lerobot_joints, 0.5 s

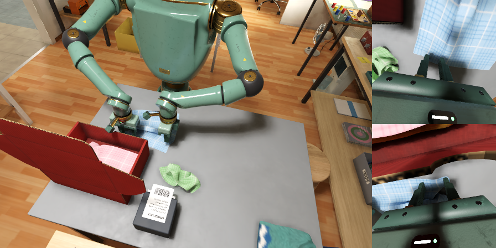R joints 86 9 -110 76 105 -79 85, 492 -27 13, 0 0 -100, 13 -99 0, 46. L joints 83 36 -101 103 95 -87 14, 455 151 39, 4 0 -100, -99 -12 -4, 25. Torso joints 309. Base. Camera 920 361 784, -59 -17 -79, -35 93 6
{"right_j1.pos": 86.2, "right_j2.pos": 9.2, "right_j3.pos": -109.5, "right_j4.pos": 75.8, "right_j5.pos": 105.2, "right_j6.pos": -78.8, "right_j7.pos": 85.1, "right_grip.pos": 42, "left_j1.pos": 82.7, "left_j2.pos": 35.6, "left_j3.pos": -101.1, "left_j4.pos": 102.8, "left_j5.pos": 95.4, "left_j6.pos": -86.8, "left_j7.pos": 14.1, "left_grip.pos": 22, "t1.pos": 309.2, "forward.pos": 0.0, "left.pos": 0.0, "turn_left.pos": 0.0}

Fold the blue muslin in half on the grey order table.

{"right_j1.pos": 85.8, "right_j2.pos": 9.2, "right_j3.pos": -109.6, "right_j4.pos": 75.6, "right_j5.pos": 104.5, "right_j6.pos": -78.3, "right_j7.pos": 84.8, "right_grip.pos": 42, "left_j1.pos": 85.7, "left_j2.pos": 31.2, "left_j3.pos": -108.1, "left_j4.pos": 127.3, "left_j5.pos": 81.9, "left_j6.pos": -99.1, "left_j7.pos": 50.4, "left_grip.pos": 9, "t1.pos": 308.9, "forward.pos": 0.0, "left.pos": 0.0, "turn_left.pos": 0.0}
